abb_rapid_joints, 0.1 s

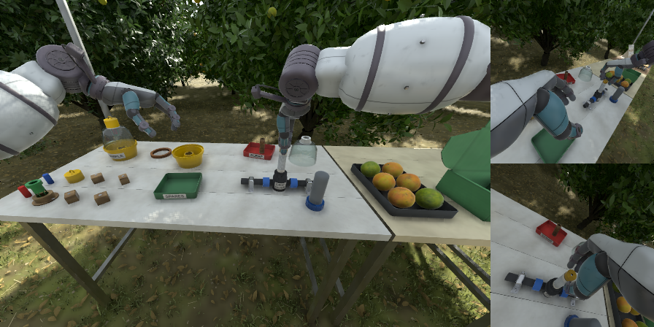R joints 152 42 -105 108 72 -82 82, 796 -150 182, 0 -2 -100, 96 -28 1, 33, tips 21 31 153, 33 85 155, 9 85 155. L joints 113 54 -50 87 117 -78 15, 774 233 258, -37 -57 -74, -84 54 1, 60, tips 21 -18 153, 34 -98 154, 9 -98 154. Torso joints 269. Base. Head -1 30. Camera 272 -3 421, 86 -2 -51, -3 -100 0
T_ROB_R: MoveAbsJ [152.5,42.4,-104.6,107.7,71.7,-82.0,81.8], vmax, fine, tool0;
T_ROB_R: g_MoveTo 33.2;
T_ROB_R: Set_thumb [21.3,31.3,153.1];
T_ROB_R: Set_index [33.5,84.7,154.9];
T_ROB_R: Set_middle [9.1,85.2,154.5];
T_ROB_L: MoveAbsJ [113.2,54.4,-50.4,87.1,116.8,-78.0,15.5], vmax, fine, tool0;
T_ROB_L: g_MoveTo 59.6;
T_ROB_L: Set_thumb [21.4,-18.0,153.0];
T_ROB_L: Set_index [33.6,-98.0,154.3];
T_ROB_L: Set_middle [8.9,-98.1,154.1];
Set_torso [268.7];
Set_base [0.0,0.0,0.0];
Set_head [-1.4,30.4];

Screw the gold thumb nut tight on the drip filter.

T_ROB_R: MoveAbsJ [149.9,48.1,-101.7,107.7,76.1,-68.1,56.0], vmax, fine, tool0;
T_ROB_R: g_MoveTo 33.5;
T_ROB_R: Set_thumb [21.5,31.5,153.1];
T_ROB_R: Set_index [33.4,84.6,154.9];
T_ROB_R: Set_middle [9.1,85.1,154.5];
T_ROB_L: MoveAbsJ [113.3,54.3,-50.4,87.0,116.8,-78.1,15.4], vmax, fine, tool0;
T_ROB_L: g_MoveTo 59.9;
T_ROB_L: Set_thumb [21.5,-17.3,153.0];
T_ROB_L: Set_index [33.5,-98.1,154.3];
Set_base [0.0,0.1,0.0];
Set_head [-1.3,30.3];
